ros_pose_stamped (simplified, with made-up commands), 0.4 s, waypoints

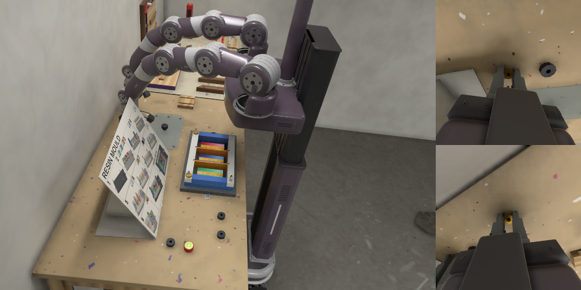R 561 -231 12, 0 0 -100, -32 -95 0, 19. L 517 -21 12, 0 -1 -100, -32 -95 1, 20. Base. Camera 199 1096 922, -3 -78 -62, -99 -4 11
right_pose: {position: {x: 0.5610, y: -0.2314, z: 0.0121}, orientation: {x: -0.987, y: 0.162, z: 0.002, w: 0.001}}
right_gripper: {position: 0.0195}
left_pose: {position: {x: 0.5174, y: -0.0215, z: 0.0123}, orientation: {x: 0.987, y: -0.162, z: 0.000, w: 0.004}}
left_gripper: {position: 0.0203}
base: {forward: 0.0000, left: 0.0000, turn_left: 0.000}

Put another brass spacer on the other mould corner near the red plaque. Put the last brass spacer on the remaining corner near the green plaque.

right_pose: {position: {x: 0.5600, y: -0.2316, z: 0.0228}, orientation: {x: -0.987, y: 0.162, z: 0.002, w: 0.001}}
right_gripper: {position: 0.0000}
left_pose: {position: {x: 0.5162, y: -0.0218, z: 0.0234}, orientation: {x: 0.987, y: -0.162, z: 0.002, w: 0.008}}
left_gripper: {position: 0.0000}
base: {forward: 0.0000, left: -0.0001, turn_left: 0.000}
